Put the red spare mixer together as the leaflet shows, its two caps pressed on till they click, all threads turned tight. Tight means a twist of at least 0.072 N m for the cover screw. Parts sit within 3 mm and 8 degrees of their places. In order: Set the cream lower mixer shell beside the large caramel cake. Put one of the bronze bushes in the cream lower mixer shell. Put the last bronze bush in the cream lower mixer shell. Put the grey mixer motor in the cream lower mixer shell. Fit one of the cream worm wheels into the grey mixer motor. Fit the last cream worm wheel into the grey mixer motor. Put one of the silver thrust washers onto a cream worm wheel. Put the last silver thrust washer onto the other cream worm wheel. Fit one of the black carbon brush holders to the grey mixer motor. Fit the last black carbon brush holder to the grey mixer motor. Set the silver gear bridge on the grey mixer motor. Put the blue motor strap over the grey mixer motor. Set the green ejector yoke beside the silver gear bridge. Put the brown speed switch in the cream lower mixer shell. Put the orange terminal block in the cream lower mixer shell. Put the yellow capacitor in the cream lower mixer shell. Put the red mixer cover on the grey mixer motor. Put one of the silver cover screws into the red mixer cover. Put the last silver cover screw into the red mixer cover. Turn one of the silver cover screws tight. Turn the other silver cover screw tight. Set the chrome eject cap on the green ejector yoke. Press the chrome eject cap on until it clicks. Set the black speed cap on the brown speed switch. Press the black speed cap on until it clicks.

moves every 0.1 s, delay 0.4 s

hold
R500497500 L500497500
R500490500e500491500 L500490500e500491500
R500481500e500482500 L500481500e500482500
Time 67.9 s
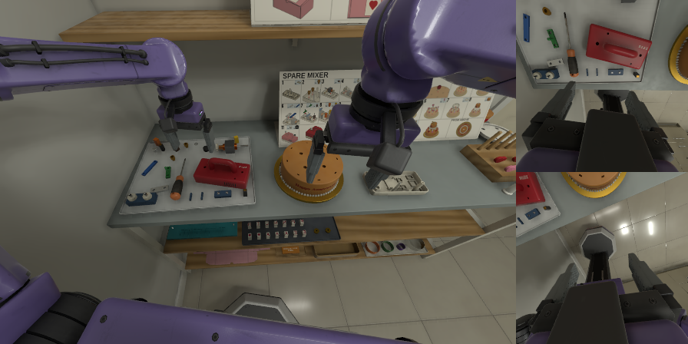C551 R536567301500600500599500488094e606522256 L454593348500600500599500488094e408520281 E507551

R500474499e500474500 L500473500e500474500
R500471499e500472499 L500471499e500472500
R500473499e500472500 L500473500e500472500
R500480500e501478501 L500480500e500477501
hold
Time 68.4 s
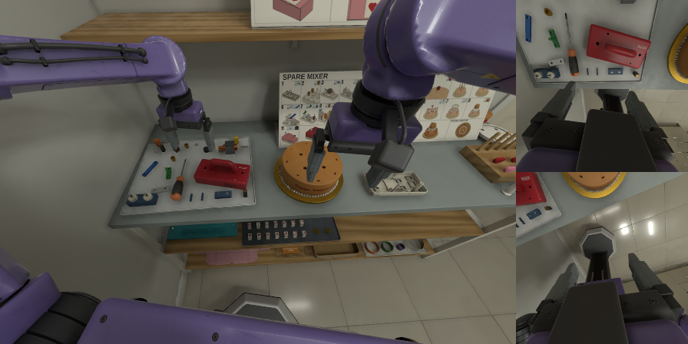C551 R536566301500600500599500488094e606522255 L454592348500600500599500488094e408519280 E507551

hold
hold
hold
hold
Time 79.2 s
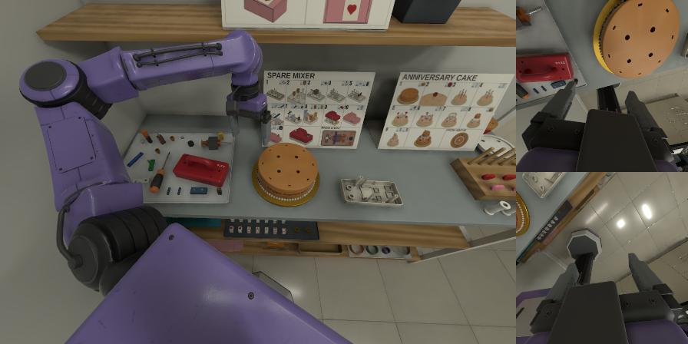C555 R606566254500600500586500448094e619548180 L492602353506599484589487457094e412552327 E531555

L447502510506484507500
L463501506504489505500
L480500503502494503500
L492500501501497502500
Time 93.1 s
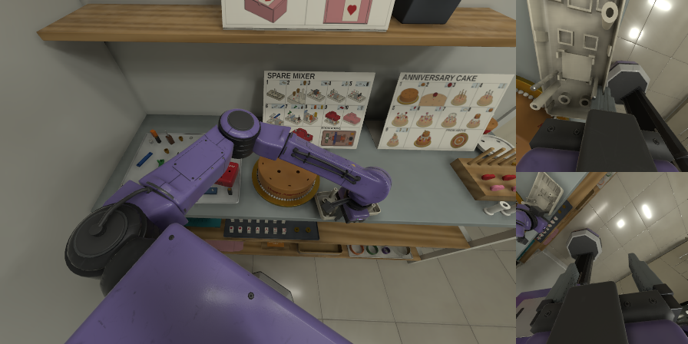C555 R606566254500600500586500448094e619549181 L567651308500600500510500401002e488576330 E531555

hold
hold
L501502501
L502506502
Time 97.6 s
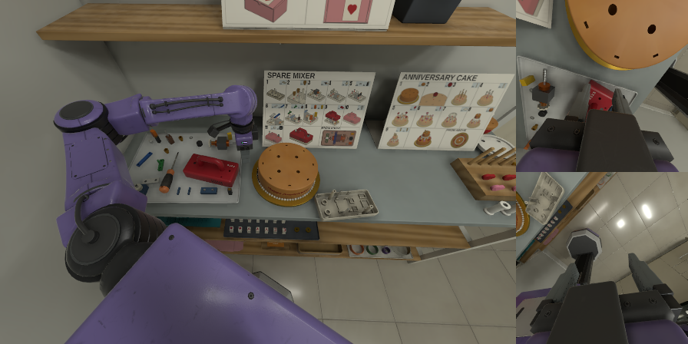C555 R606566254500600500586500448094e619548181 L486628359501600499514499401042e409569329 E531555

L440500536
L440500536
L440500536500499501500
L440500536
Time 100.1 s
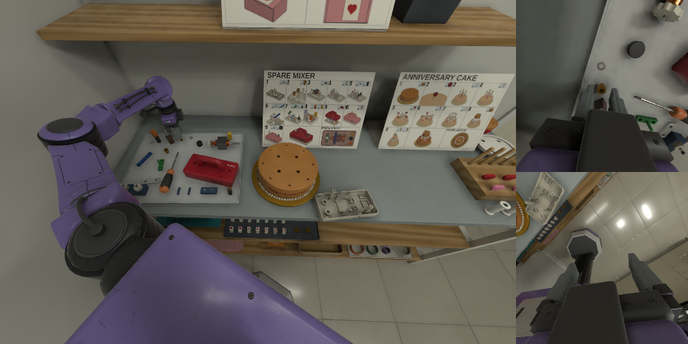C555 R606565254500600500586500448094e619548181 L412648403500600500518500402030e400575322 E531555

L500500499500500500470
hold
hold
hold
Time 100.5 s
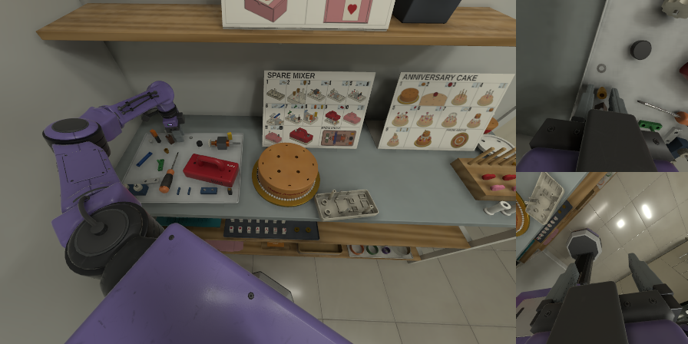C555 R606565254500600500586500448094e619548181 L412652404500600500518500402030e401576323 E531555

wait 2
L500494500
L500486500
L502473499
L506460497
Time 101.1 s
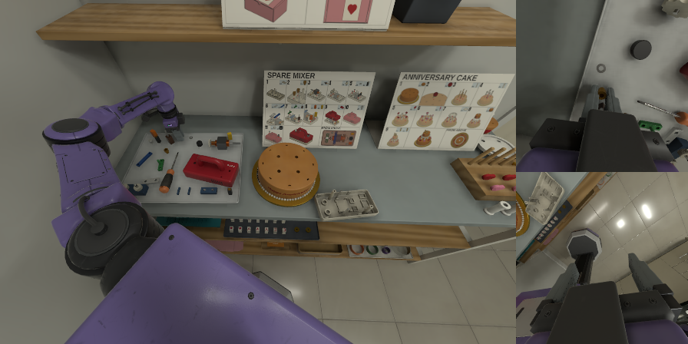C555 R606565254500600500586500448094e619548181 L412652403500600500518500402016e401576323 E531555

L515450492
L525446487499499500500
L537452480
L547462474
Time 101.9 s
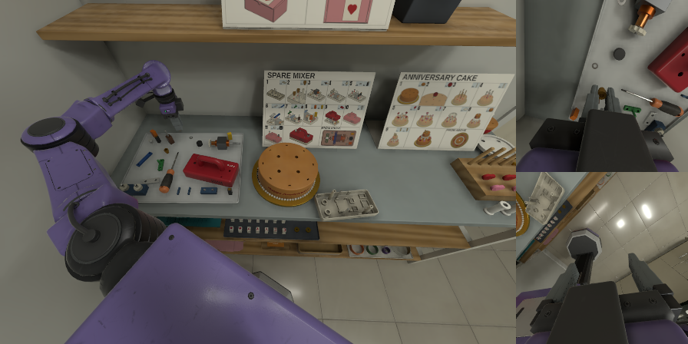C555 R606565254500600500586500448094e619548181 L419632400500600500519500402016e397572319 E531555

L563500466
L563500465
L564501465e513499515
L563500466
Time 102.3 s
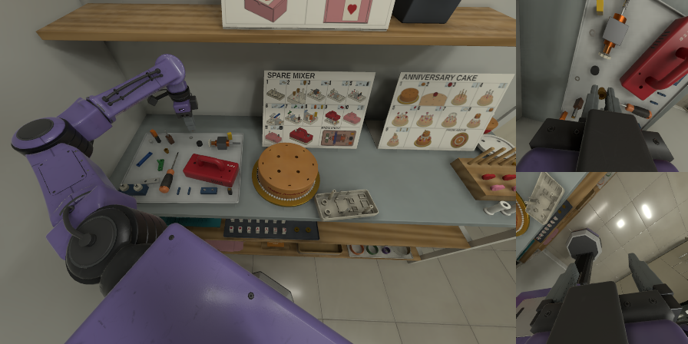C555 R606565254500600500586500448094e619548181 L438625390499600500519500402016e395571317 E531555

L563501466499499500500
L563500466
L562500466
L562500466e533495523
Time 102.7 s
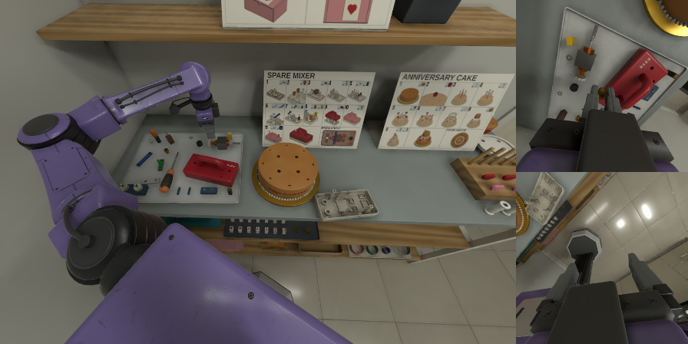C555 R606565254500600500586500448094e619548181 L458625379500600501520501402016e398570320 E531555

L562500466
L562500466
L562500467500499499500
L562500467e547492519
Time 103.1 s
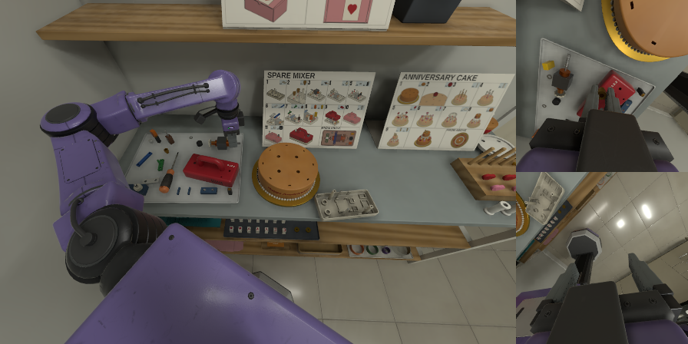C555 R606565254500600500586500448094e619548181 L479625368499600500521500402016e406568327 E531555

L561500467e551494517
L562500466e553494514
L562500466e557494511
L562500466e559494507
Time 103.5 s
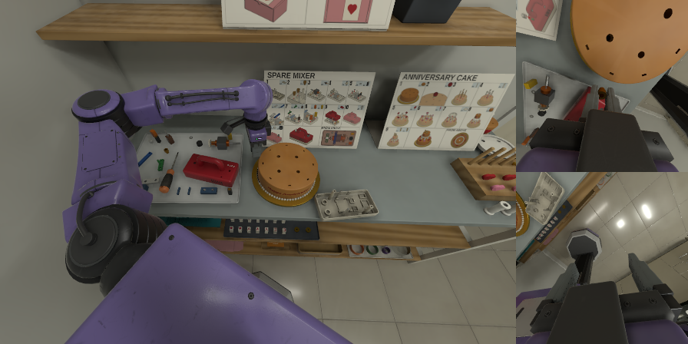C555 R606565254500600500586500448094e619548181 L498625358499600500521500402016e420566335 E531555

L562500467500499499500e562494503
L562500467e562497499
L562500467e562499495
L560502467e563499490
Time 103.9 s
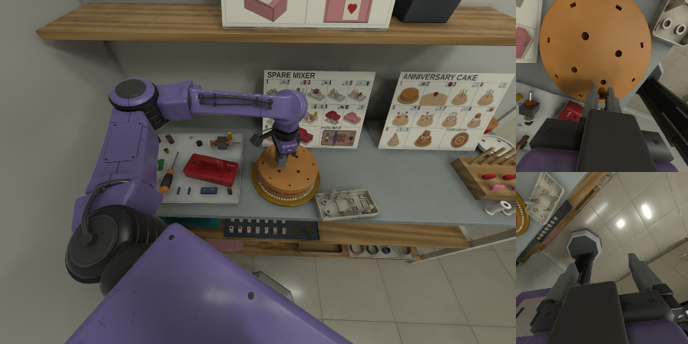C555 R606565254500600500586500449094e619548181 L518625347500600500522500403016e438563340 E531555

L555510470500499499500e556505488
L547520475e549510487
L532527483e535515490
L518528492e521515494
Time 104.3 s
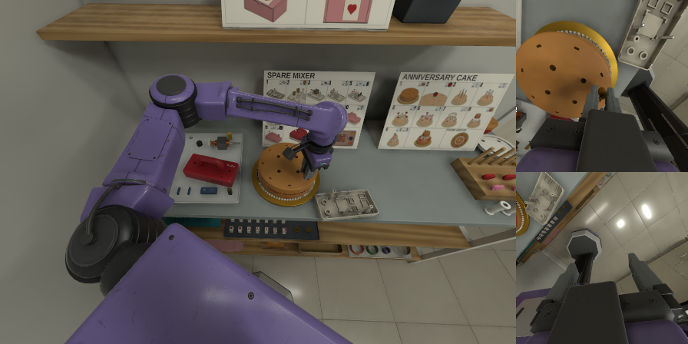C555 R606565254500600500586500448094e619548181 L539625336499600500523500403016e458562340 E531555

L507520497e509513498
hold
hold
hold
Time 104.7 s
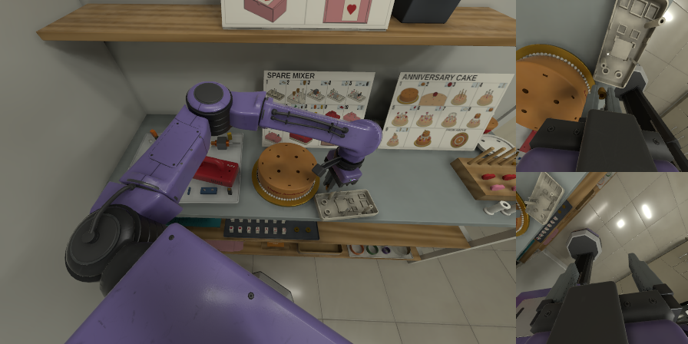C555 R606566254500600500586500449094e619548181 L557629326499600500524500403016e475564337 E531555

hold
hold
L498510500
L497519499500500501500
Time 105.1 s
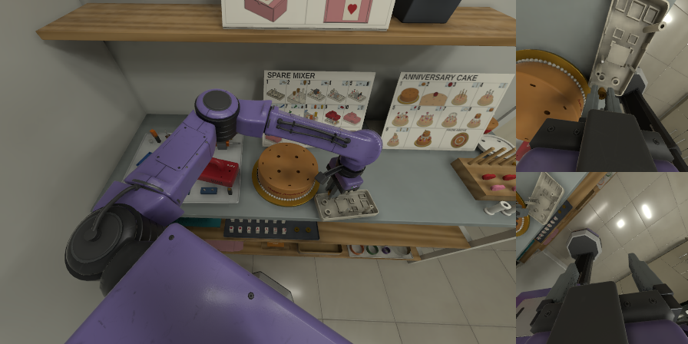C555 R606565254500600500586500448094e619548181 L560635324500600500524500403016e478567336 E531555

L497528499
L499529499
L500526500e501515500
Re500501500 L500520500e501514500
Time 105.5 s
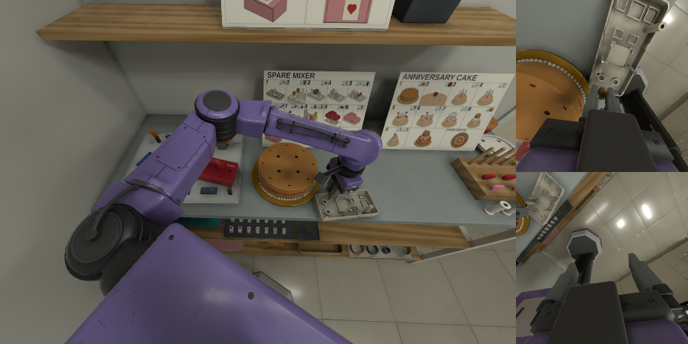C555 R606565254500600500586500448094e619548181 L560636325500600500524500403016e477568336 E531555

L501514500
L502509501
L502506501
L502505501
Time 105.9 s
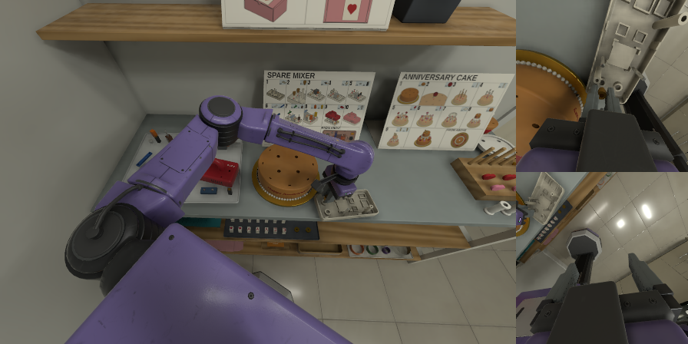C555 R606565254500600500586500449094e619548181 L559645324499600500524500403016e478572336 E531555

hold
L500503500
hold
L500501500
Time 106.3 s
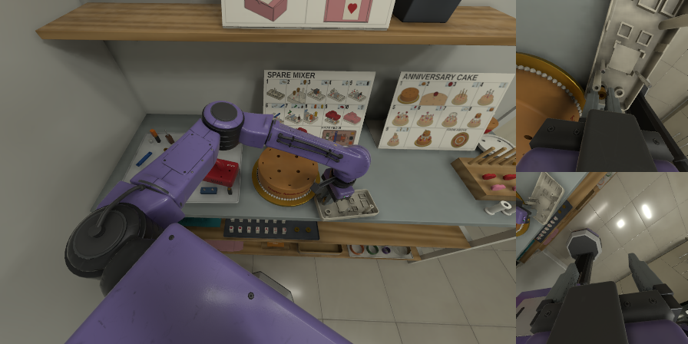C555 R606565254500600500586500448094e619548181 L560649325499600500524500403016e479574335 E531555

hold
hold
hold
L499501500
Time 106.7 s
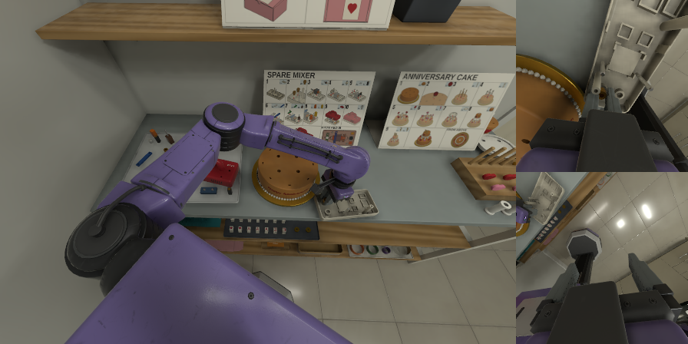C555 R606565254500600500586500448094e619548181 L560650325499600500524500403016e479575335 E531555

L499503500
L499504500
L500504500
L500503500
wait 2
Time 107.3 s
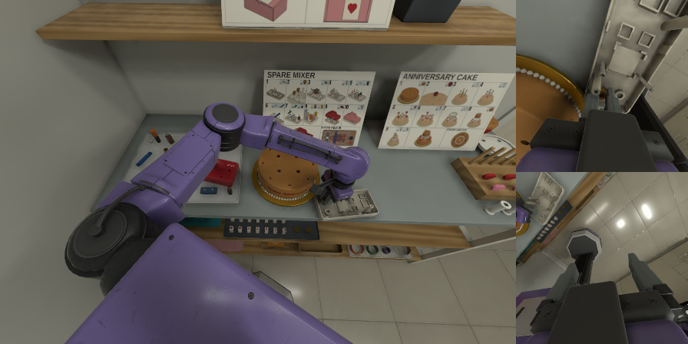C555 R606565254500600500586500448094e619548181 L560651325499600500524500403016e479575335 E531555

hold
L499500500500500500510
L500500500500500500506
hold
L500500500
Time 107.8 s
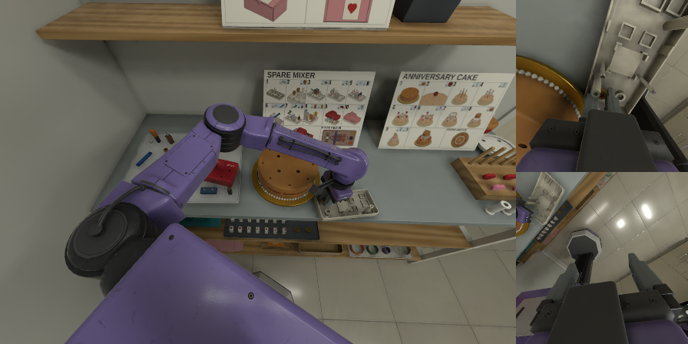C555 R606565254500600500586500448094e619548181 L560652325499600500524500403016e480576335 E531555

L500498500
L499489500
L499478500e496489502
L500465500e495484502
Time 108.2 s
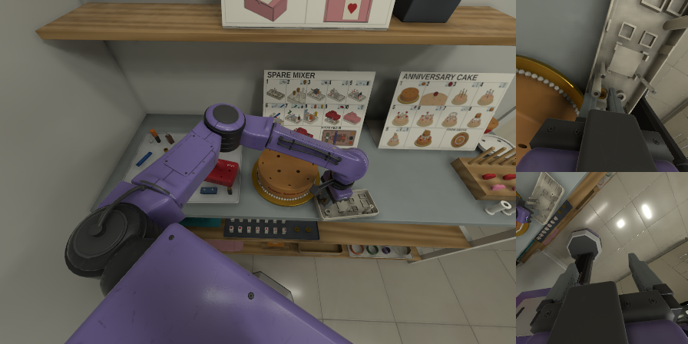C555 R606565254500600500586500448094e619548181 L560652325499600500524500403022e480576335 E531555

L499457500
L495453501500501500500
L486454505
L470463511500502500500e466481510
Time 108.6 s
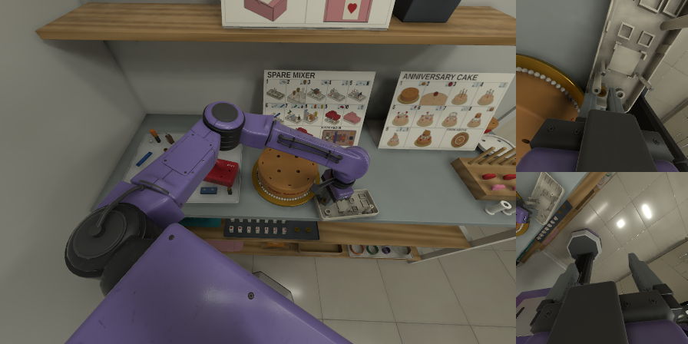C555 R606565254500600500586500448094e619548181 L560649325499600500524500403022e479574335 E531555

L454473518500503500520e452488513
L442486522499504500500e442494513
L436493524499504500500e437497510
L434498524499504501500e434502506
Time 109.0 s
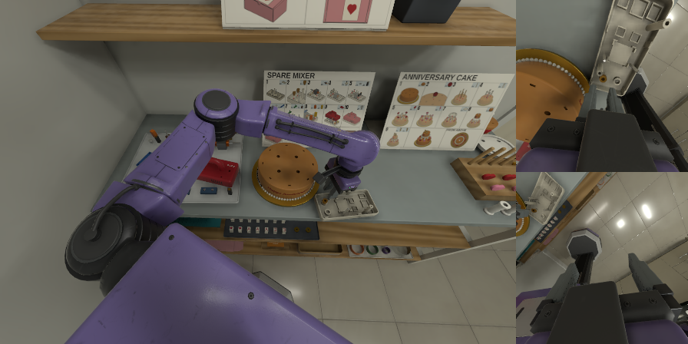C555 R606566254500600500586500449094e619549181 L558634325500600500523500403022e476566336 E531555

L433500524500503501500e433504501
L433501525500503501500e433506496
L433501525500503501500e434507491
L433501525500504501500e435508486
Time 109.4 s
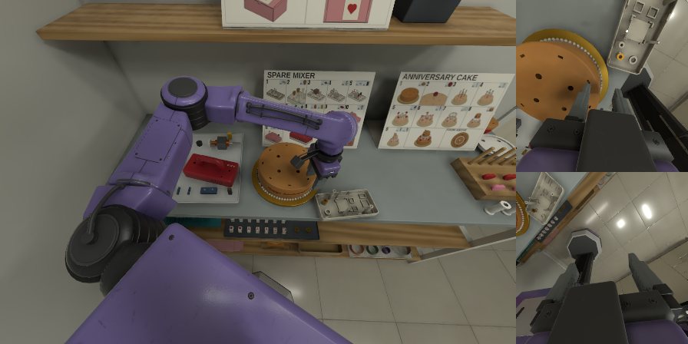C555 R606565254500600500586500448094e619548181 L542627332500600500520500402042e458563340 E531555

L433502525500504501500e436508481
L433501525500504501500e440509477
L434501525500503501500e442510473
L433501525500504501500
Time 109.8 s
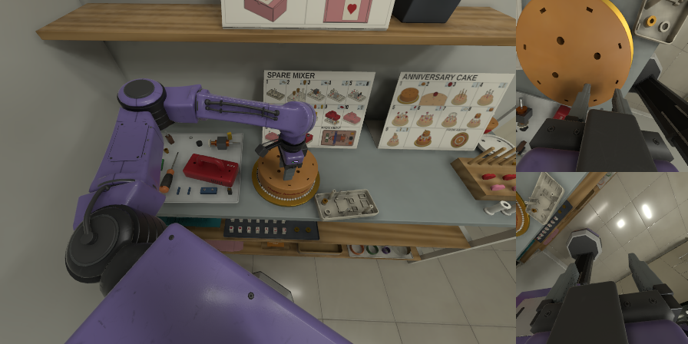C555 R606565254500600500586500448094e619548181 L522627339500600500517500401042e436564340 E531555

L433501525
L433501525500504501500
L433501525500504501500
L433501525500504501500
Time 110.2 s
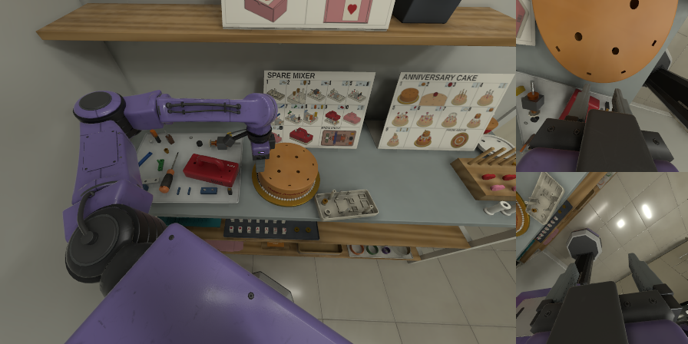C555 R606565254500600500586500448094e619549181 L501627347500600500512500401042e415568333 E531555

L433501525500503501500
L433501524500503500500
L433501524500503500500
L434500525500504501500
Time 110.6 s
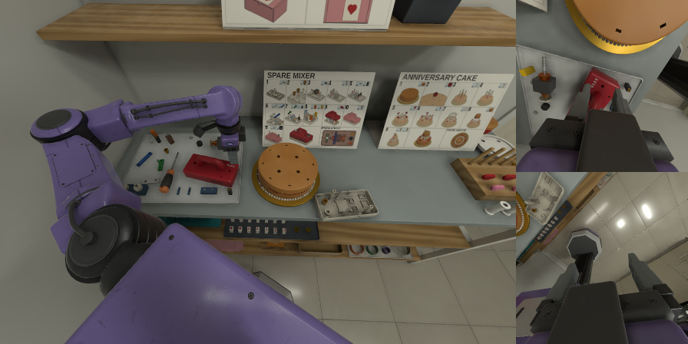C555 R606566254500600500586500448094e619549181 L479627355500600500508500400042e399570322 E531555

L434500525500504501500
L434500525500504501500
L434501524500503501500
L435502524500503500500
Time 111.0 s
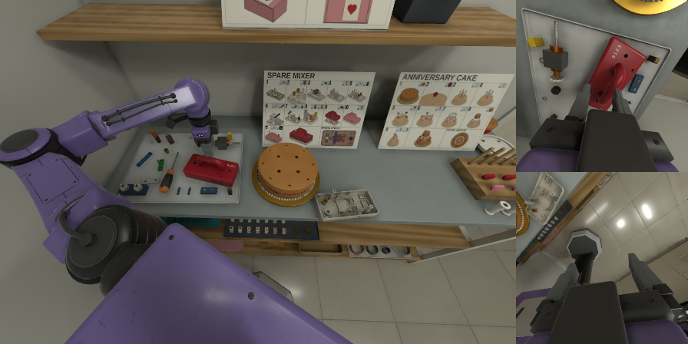C555 R606566254500600500586500448094e619549181 L457628364501600500504500400042e390573310 E531555

L435504524500503500500
L437511524501504500500
L440521522501504501500
L451533519
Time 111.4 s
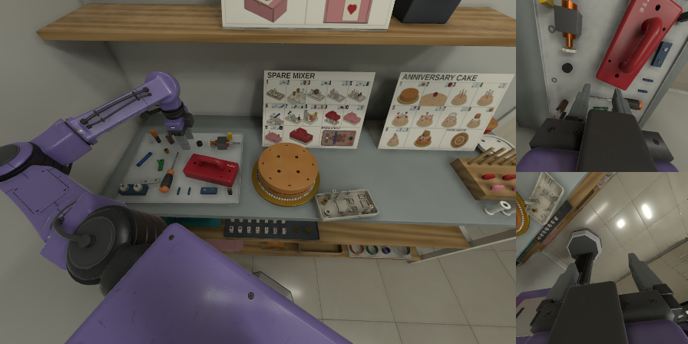C555 R606566254500600500586500448094e619549181 L432628373500600500499500400042e385575303 E531555

L463542514501503501500
L478541509
L489535505
L496522502
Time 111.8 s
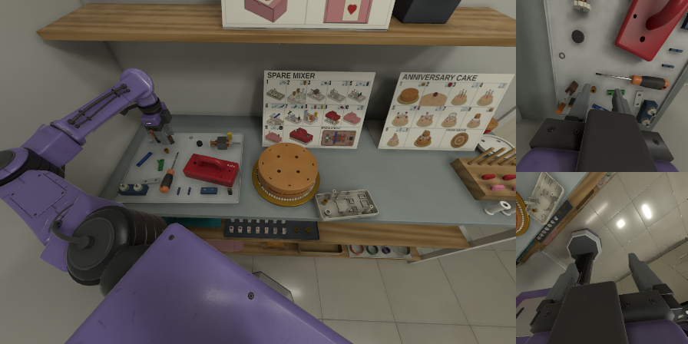C555 R606566254500600500586500448094e619549181 L411631381501600500495500400042e385576301 E531555

hold
L500504500
hold
hold
